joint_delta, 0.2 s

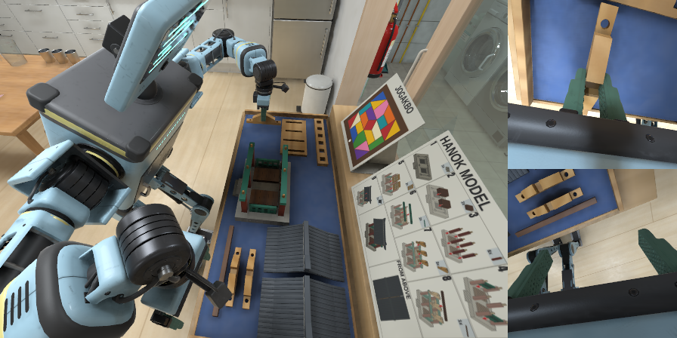R joints 148 73 -92 118 109 -107 49, 402 -362 1030, 0 0 -100, -1 -100 0, 110. L joints 129 86 -98 132 90 -89 54, 362 381 873, 1 -1 -100, 14 -99 1, 18. Torso joints 349. Base. Camera 549 -438 1506, -18 62 -76, 96 27 -1

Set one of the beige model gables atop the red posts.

R505500493500500502499500 L573434479500550476565482 B500500500
